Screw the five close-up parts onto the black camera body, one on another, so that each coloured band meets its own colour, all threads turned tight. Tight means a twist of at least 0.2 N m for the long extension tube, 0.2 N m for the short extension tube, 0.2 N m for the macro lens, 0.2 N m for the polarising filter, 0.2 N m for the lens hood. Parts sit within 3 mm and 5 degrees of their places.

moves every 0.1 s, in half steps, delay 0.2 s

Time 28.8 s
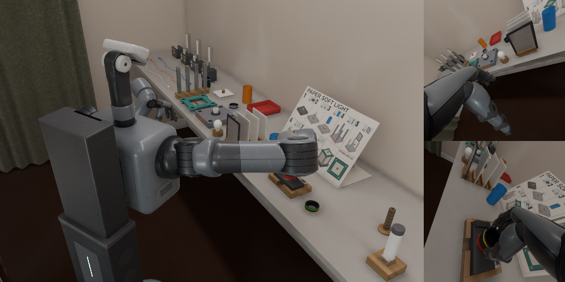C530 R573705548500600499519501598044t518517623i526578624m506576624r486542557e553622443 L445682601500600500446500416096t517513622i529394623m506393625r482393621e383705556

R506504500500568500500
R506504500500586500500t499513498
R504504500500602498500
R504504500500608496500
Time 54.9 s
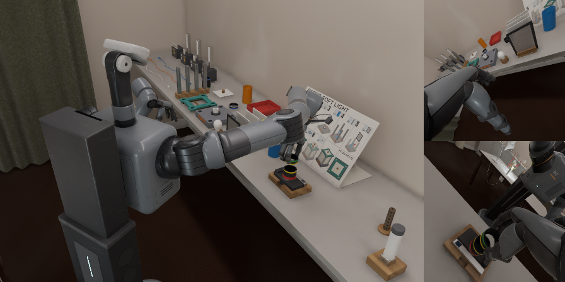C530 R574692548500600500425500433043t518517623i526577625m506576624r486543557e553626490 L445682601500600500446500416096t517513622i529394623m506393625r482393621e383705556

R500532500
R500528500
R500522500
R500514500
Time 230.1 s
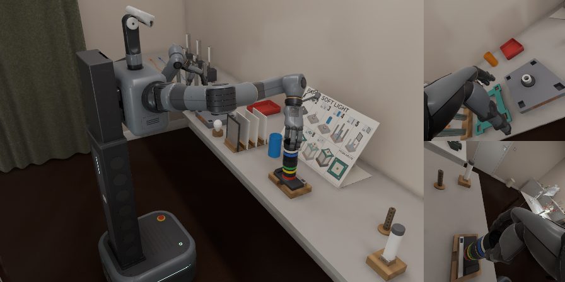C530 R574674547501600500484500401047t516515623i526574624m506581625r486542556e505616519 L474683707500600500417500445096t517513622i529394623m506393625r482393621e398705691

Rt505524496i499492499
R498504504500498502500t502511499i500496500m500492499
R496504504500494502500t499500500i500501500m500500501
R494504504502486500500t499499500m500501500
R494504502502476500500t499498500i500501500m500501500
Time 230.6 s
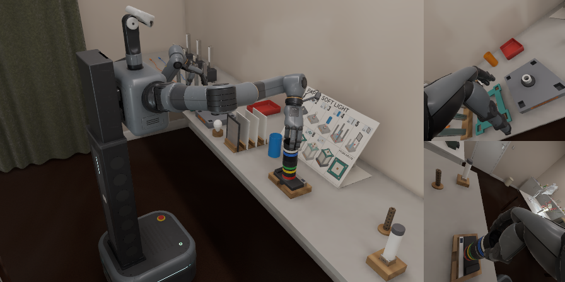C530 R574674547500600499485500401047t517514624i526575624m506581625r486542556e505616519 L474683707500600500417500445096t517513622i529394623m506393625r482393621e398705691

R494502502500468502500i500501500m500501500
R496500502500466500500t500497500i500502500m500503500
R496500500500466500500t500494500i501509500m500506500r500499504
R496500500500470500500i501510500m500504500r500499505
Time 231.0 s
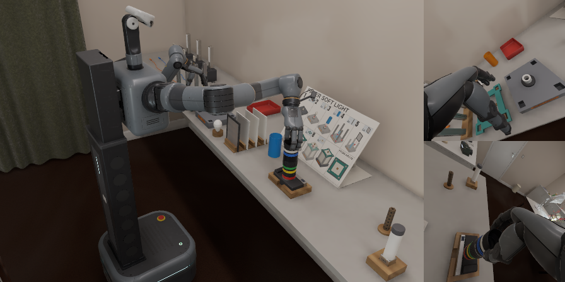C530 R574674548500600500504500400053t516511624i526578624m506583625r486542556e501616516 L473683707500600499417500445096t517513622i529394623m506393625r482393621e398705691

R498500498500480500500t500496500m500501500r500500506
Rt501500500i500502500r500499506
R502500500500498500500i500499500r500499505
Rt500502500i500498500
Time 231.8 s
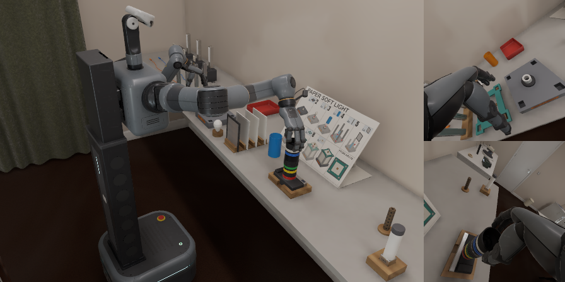C530 R573674548500600500523500403064t517506624i527586624m506587625r487541566e498616513 L473683707500600499417500445096t517513622i529394623m506393625r482393621e398705691

Rt500504500i500495500m500495500
Rt500504500i500495500m500495500
Rt500501500i500499500m500499500
R502500502500506500500t501513499i500494500m500495499r500500498
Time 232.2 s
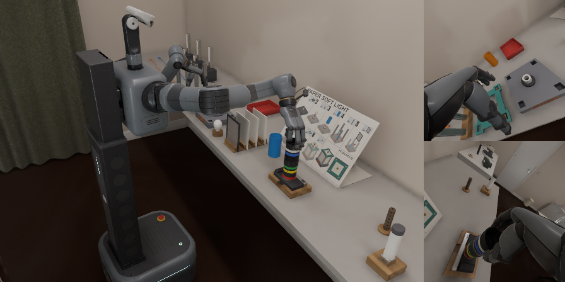C530 R574674549500600500523500403053t517511624i527580625m506581625r487540567e499616514 L474683707500600499417500445096t517513622i529394623m506393625r482393621e398705691

R502500502500514500500t502526496i499489499m500490498r500500497
R502498502500520500500t503532493i499485498m500485496
R502498502500522500500i499485497r500500497
R502498502500518500500t506532493i499482497m500482496r500500497
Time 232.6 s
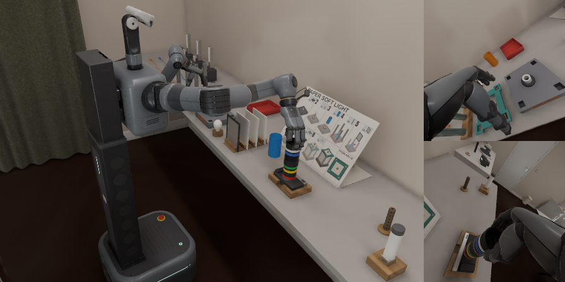C530 R574674549500600500516500401050t515513623i527580625m506580625r487541564e501616516 L473683707500600499417500445096t517513622i529394623m506393625r482393621e398705691

Rm500481495
Rt510531493r500500497
Rt511532493
hold
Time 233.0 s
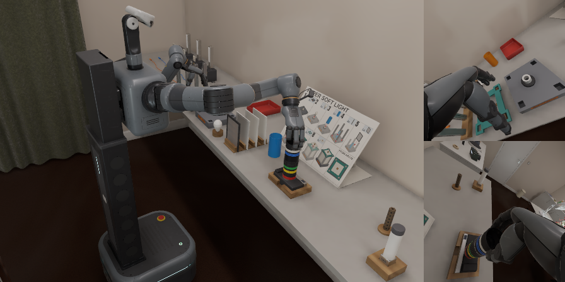C530 R575675549500600500507500400049t511514623i526579625m506581625r487541561e503616517 L474682707500600500417500445096t517513622i529394623m506393625r482393621e398705691

R500498502500506500500t511532493r500501497
R500498502500514500500
R502498502500518500500
R502498502500518500500t512532492r500501499
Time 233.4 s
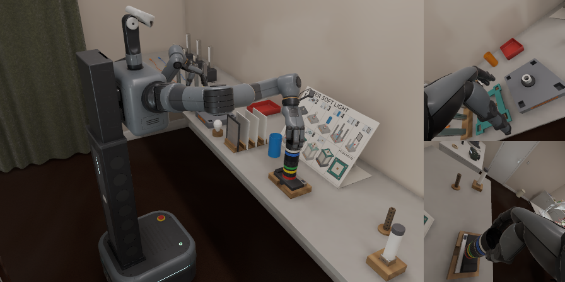C530 R575675549500600500505500400049t512514623i526579625m506581625r487541558e503616517 L473682707500600500417500445096t517513622i529394623m506393625r482393621e398705691

R500498502500516500500
R498498504
hold
hold
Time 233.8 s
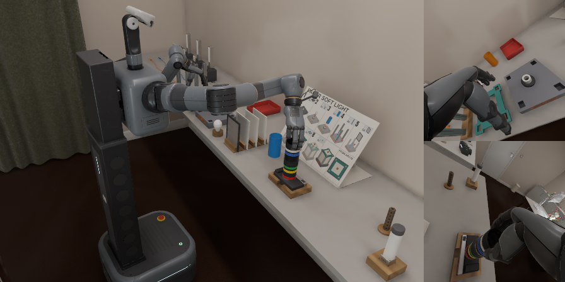C530 R575675549500600500495500400048t516515623i526577625m506581625r487542557e505616519 L474683707500600500417500445096t517513622i529394623m506393625r482393621e398705691

Rt507530493i499486497m500481495
R498498502500496500500t503515498i499493499m500491498
R498498502502490500500t500499500i500500501m500499500
R498498502502492500500i500501500m500501500
R498496502500492500500t499498500i500501500m500501500
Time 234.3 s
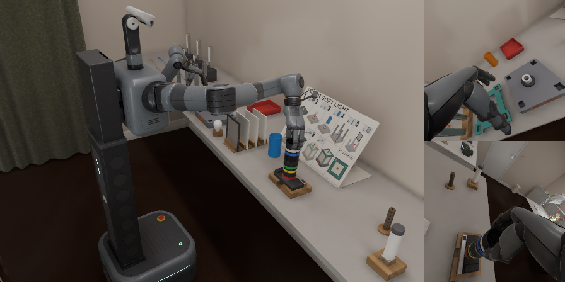C530 R575674549500600500500500400050t517514624i526578625m506582625r486542557e504616518 L474683707500600500417500445096t517513622i529394623m506393625r482393621e398705691

R498488502500486500500t499498500i500501500m500502500
R500476500500480500500t500497500i500502500m500502500
R498462500500468500500t500492500i501508500m500508500r500499504
R494452502500456500500t500488499i501515499m500514499r500498506
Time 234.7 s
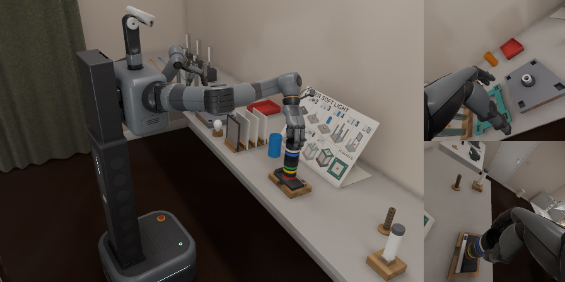C530 R575673549500600500508500400055t516511624i527581625m506585625r486542557e503616517 L474683707500600499417500445096t517513622i529394623m506393625r482393621e398705691

R484446503500446500500t500485500i502517500m500517500r500498508
R470446507502440500500t500488500m500511500
R456452511500438500500m500504500r500500504e433502458
R449458514500438498500m500499500e431510460
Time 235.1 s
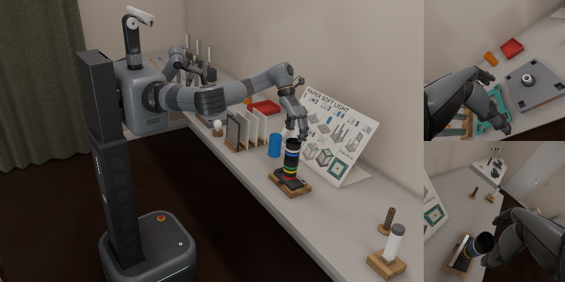C530 R573662550500600500543500410085t516498624i528598625m506600625r487540564e496615512 L473683707500600499417500445096t517513622i529394623m506393625r482393621e398705691

R451468514502446500500m500498500
R458478513500454500500
R470486509500466500500
R480492505502478502500
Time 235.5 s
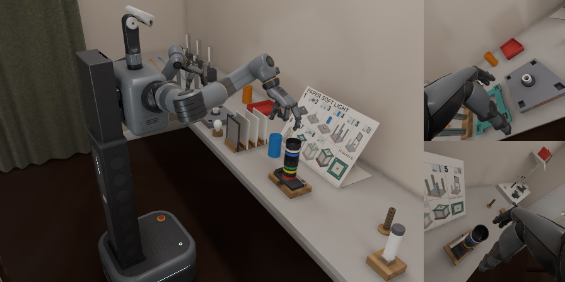C530 R561653554500600500580499440091t516493624i528600625m506600625r487540566e478616502 L473683707500600499417500445096t517513622i529394623m506393625r482393621e398705691

R490496504502490502500
R496498502500498500500
hold
R500500500500500500500
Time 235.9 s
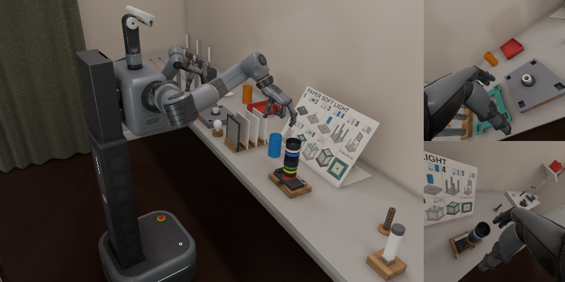C530 R558652555500600500586500448091t516493624i528600625m506600625r487540566e474617501 L473683707500600499417500445096t517513622i529394623m506393625r482393621e398705691

hold
hold
hold
hold
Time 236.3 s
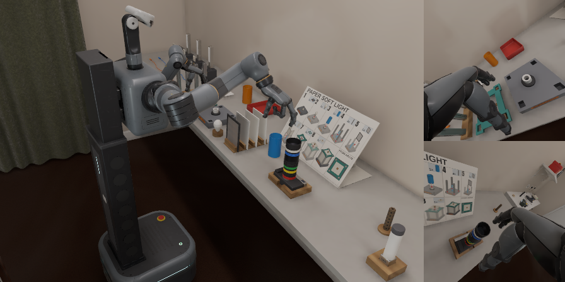C530 R558652555500600500586500448091t516493624i528600625m506600625r487540566e474617501 L473683707500600499417500445096t517513622i529394623m506393625r482393621e398705691

hold
hold
hold
hold
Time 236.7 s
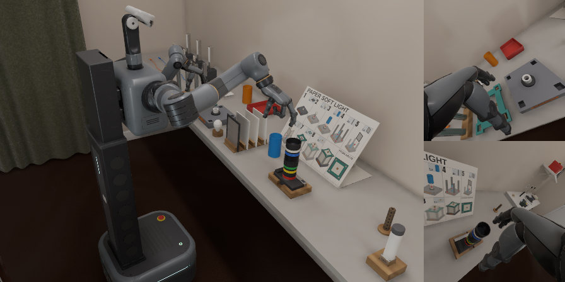C530 R558652555500600500586500448091t516493624i528600625m506600625r487540566e474617501 L473683707500600499417500445096t517513622i529394623m506393625r482393621e398705691

done
